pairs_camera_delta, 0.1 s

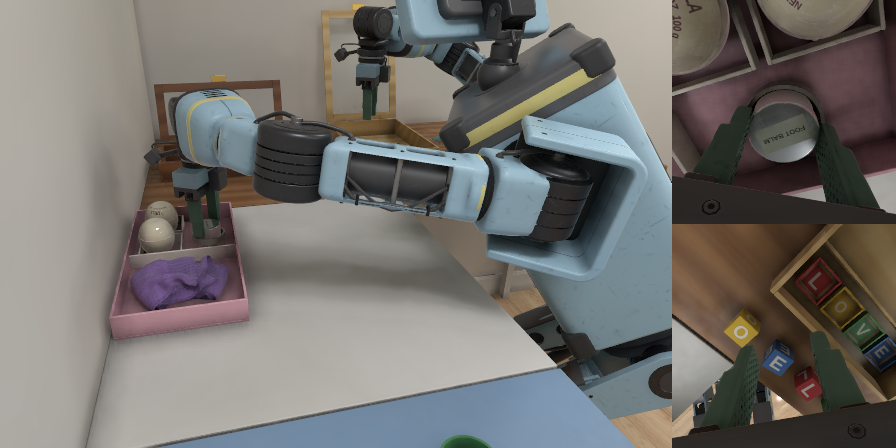R 84 -277 1239, -1 90 43, 29 -41 86, 40. L -248 -1 955, 0 90 43, 27 -42 87, 49. Base. Camera 452, 1 -90 -44

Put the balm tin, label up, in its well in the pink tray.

R: position x=+0 y=+0 z=+0 | L: grip=+10 | base forward=+0 left=+0 turn_left=+0.0
